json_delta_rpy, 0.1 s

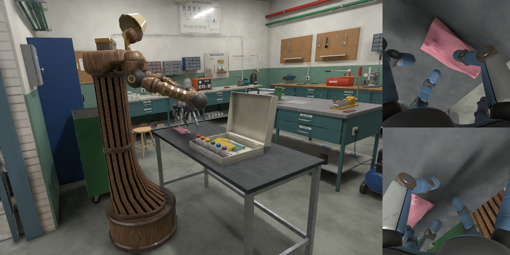R 488 62 123, 0 -1 -100, -98 -18 0, 44, tips 0 -32 179, 146 0 157, 0 32 179, -143 0 161. L 426 262 125, 1 -1 -100, -99 -12 -1, 44, tips 0 32 179, 145 0 159, 0 -32 179, -140 0 163. Base. Camera 203 -1811 590, 14 96 -26, 99 -16 -5

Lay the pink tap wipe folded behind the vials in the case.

{"right": {"position": {"x": -11.9, "y": 17.9, "z": -5.6}, "rotation": {"roll": 0.0, "pitch": -0.1, "yaw": -0.3}}, "left": {"position": {"x": -11.1, "y": 18.3, "z": -5.8}, "rotation": {"roll": 0.0, "pitch": -0.1, "yaw": -0.3}}}
